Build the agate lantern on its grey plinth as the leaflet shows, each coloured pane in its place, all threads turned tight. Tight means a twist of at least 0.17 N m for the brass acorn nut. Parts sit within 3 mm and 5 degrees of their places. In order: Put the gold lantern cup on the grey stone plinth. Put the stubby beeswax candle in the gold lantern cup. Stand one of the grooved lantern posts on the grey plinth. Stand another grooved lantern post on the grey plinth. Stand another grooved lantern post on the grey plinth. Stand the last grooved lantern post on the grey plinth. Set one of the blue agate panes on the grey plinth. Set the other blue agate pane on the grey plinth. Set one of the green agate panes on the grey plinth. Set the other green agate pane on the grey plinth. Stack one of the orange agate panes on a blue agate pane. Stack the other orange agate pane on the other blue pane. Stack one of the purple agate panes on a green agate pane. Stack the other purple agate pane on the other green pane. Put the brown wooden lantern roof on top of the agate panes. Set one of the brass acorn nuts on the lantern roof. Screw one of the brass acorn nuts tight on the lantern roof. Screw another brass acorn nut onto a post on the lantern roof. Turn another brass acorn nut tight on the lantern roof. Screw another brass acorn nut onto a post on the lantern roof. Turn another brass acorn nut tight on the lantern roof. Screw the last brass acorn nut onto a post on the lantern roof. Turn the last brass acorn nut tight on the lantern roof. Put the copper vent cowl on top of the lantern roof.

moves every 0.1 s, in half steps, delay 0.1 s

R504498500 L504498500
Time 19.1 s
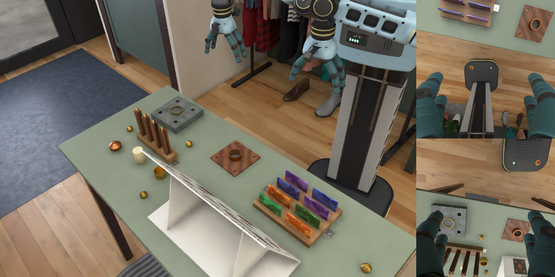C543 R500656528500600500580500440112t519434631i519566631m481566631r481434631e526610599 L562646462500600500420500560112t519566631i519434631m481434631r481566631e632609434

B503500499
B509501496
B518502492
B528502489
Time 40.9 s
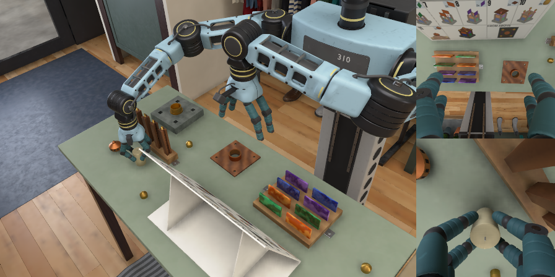C543 R420713468500600500600500506017t519483630i519517631m481514629r481486629e473635519 L510646423500600500432500574112t519566631i519434631m481434631r481566631e573609383

R504460500i500489496
R502424500r500506498
R504390500
R507358509
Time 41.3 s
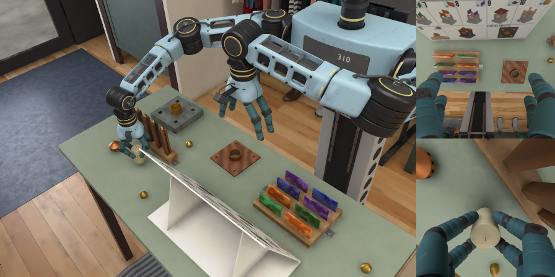C543 R420708468500600500600500506017t519483630i519517631m481514630r481486629e473633520 L510646423500600500432500574112t519566631i519434631m481434631r481566631e573609383

R513342517t499507498i500487495m500491497r500509497
R524340544t499508498i500487495m500489496r500511496e513446553
R536350569i500486494m500488495r500513495e521452574
R551376601i500487495
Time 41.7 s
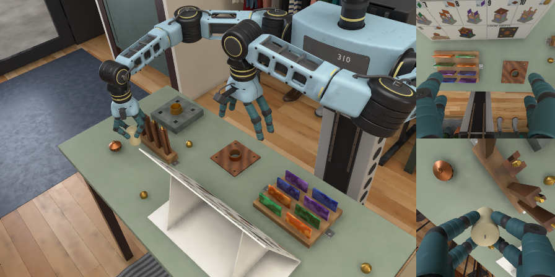C543 R421685470499600499600501506013t519485630i519514630m481513630r481485630e474625527 L510646423500600500432500574112t519566631i519434631m481434631r481566631e573609383

R565406624t499507497r500512495
R574440643
R577472651
R579506654
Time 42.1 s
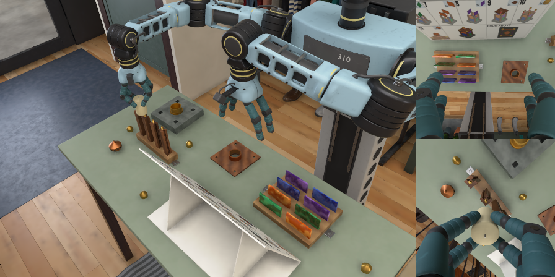C543 R429668488499600499600501506012t519486630i519514630m481513630r481486630e480623546 L510646423500600500432500574112t519566631i519434631m481434631r481566631e573609383

R577536651
R572568641
R565592626
R553612599e587548560
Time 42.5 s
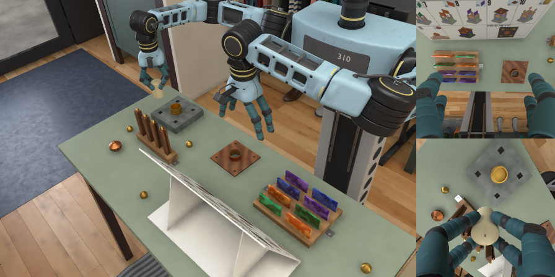C543 R440672512499600499600501506012t519486630i519514630m481513630r481486630e495633565 L510646423500600500432500574112t519566631i519434631m481434631r481566631e573609383

R542618574e571536542
R526604544e544522524
R516578524e521512510
R509544509e510504505
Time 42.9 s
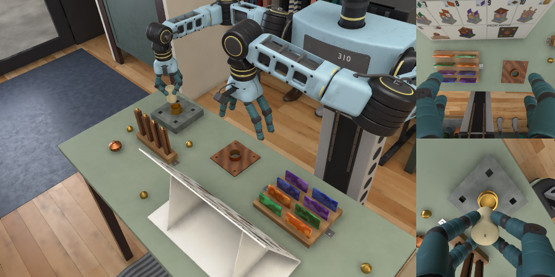C543 R447690526500600500600500506012t519486630i519514630m481513630r481486630e507639574 L510646423500600500432500574112t519566631i519434631m481434631r481566631e573609383

hold
R504506500
Rt499504499i501492497m501494498r501507498
Ri501492497m501494498r501507498
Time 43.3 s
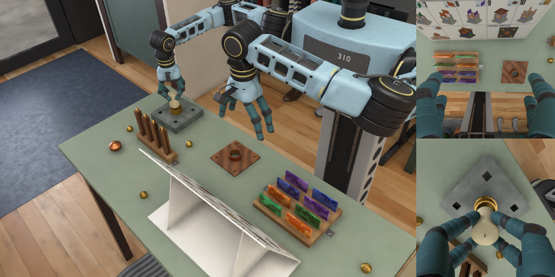C543 R448696527500600500600500506012t519486630i519514630m481513630r481486630e509640574 L510646423500600500432500574112t519566631i519434631m481434631r481566631e573609383

Ri501492497m501494498
Ri501492497m501493497r501509496
R504502502
R506506503
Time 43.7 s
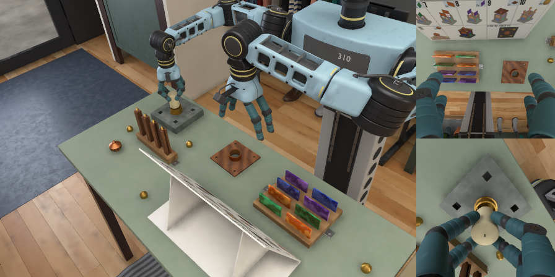C543 R448696527500600500600500506013t519485630i519514630m481514630r481485630e509640574 L510646423500600500432500574112t519566631i519434631m481434631r481566631e573609383

R506510503
R504512500
R504512500
R502512500
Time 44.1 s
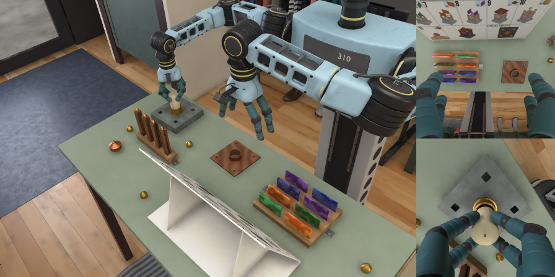C543 R448698528500600500600500506013t519485630i519514630m481514629r481485630e509640575 L510646423500600500432500574112t519566631i519434631m481434631r481566631e573609383

R502498500t499505498i501490496m501492497r501509497
Ri501490496m501492497r501509497
Ri501490496m501492497r501509497
Ri501490497m501492498r501510497
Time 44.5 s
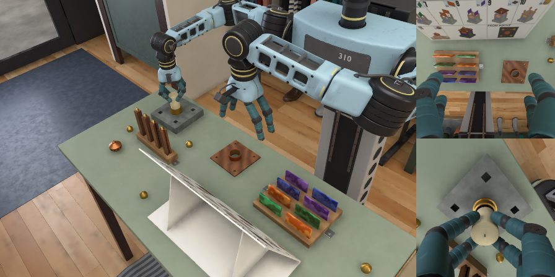C543 R448698528500600500600500506013t519485630i519514630m481513629r481485629e509639575 L510646423500600500432500574112t519566631i519434631m481434631r481566631e573609383

hold
hold
R504492500t499504499i501492497m501493498r501508498
R504486500i501492497m501493498r501508498
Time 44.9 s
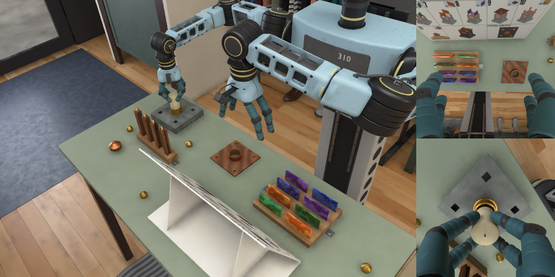C543 R448698528500600500600500506013t519485630i519514630m481513630r481485630e509639575 L510646423500600500432500574112t519566631i519434631m481434631r481566631e573609383

Ri501492497m501493498r501509497
Ri501492496m501493497r501509496
R502494498i501492497m501493497r501509496
hold
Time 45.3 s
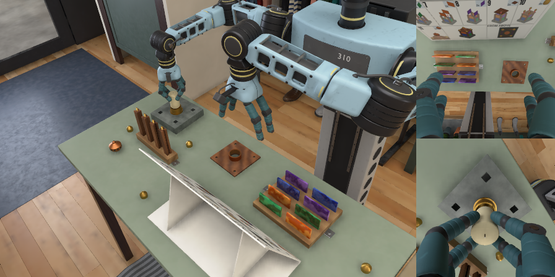C543 R448697528500600500600500506013t519485630i519514630m481514630r481485630e509639575 L510646423500600500432500574112t519566631i519434631m481434631r481566631e573609383

R502496500
Ri501492497m501493498r501509497
Ri501492497m501493498r501509497
R504502500i501492497m501493498r501509497
R502506500i501492497m501493497r501509497
